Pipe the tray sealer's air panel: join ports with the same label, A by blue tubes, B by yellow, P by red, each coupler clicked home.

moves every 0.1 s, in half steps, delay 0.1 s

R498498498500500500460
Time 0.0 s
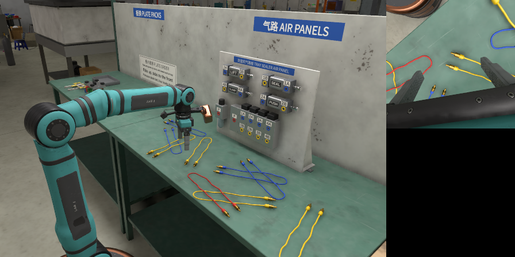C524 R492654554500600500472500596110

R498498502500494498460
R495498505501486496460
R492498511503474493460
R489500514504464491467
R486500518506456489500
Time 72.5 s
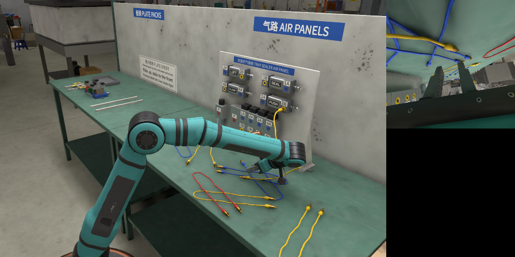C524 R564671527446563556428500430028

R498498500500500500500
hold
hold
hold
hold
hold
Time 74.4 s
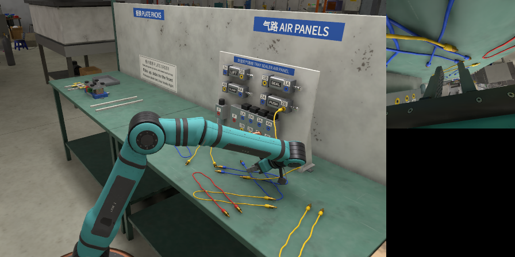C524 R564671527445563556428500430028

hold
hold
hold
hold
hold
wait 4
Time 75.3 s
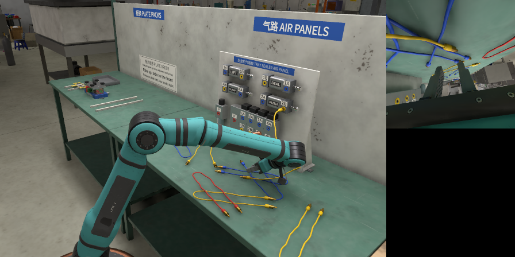C524 R564671527445563556428500430028

hold
hold
hold
hold
hold
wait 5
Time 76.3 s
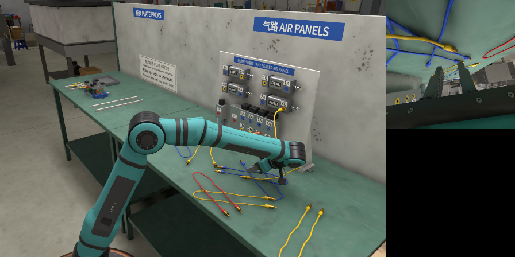C524 R564671527445563556428500430028

hold
hold
hold
hold
hold
hold
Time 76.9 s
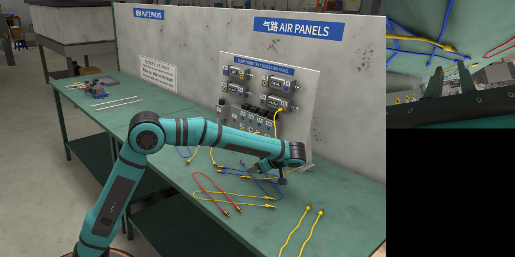C524 R564671527445563556428500430028

hold
hold
hold
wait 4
R495510505500502500505
R490524510
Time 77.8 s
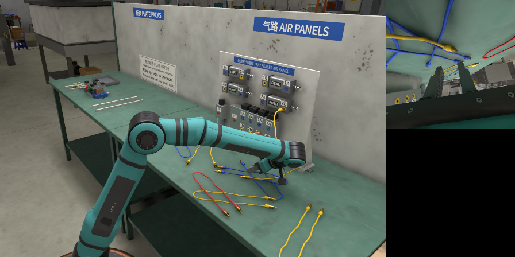C524 R564671527446563556428500430030

R485538513500504500500
R485544515500504500500
R486540512500506500500
R491532506
R488520498
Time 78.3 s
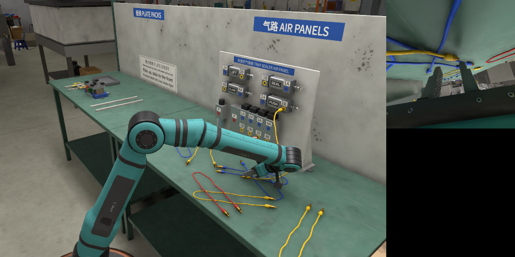C524 R562678529447562557427500432033

R487510491
R484504489
R484502489
R489504492
R493506495
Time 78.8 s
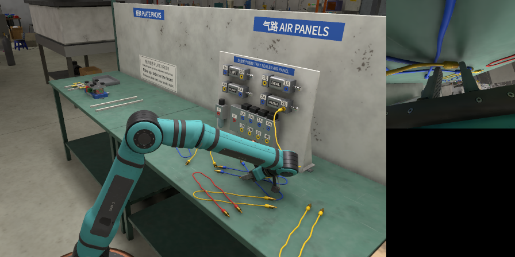C524 R560681528447562558426500433033

R496506497
R498504500
hold
R498502502498500500467
hold
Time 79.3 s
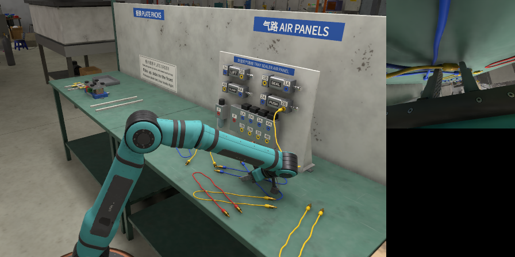C524 R560682527448562558426500433031

hold
hold
R496500499500500500500
hold
hold
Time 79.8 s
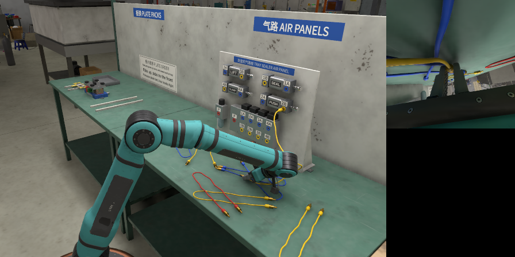C524 R560682527448562558426500433012

hold
hold
hold
R505492493
R514480482
R524460470
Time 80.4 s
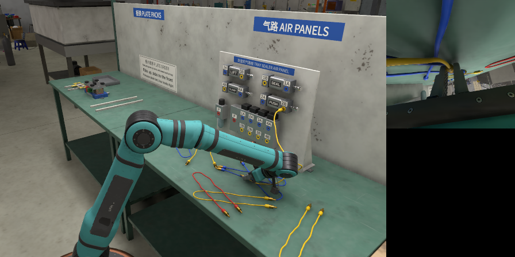C524 R560681526448562558426500433012

R531440463498502498500
R533418464495508495500
R528402469489514492500
R506394477484524487500
R483396484481532484500
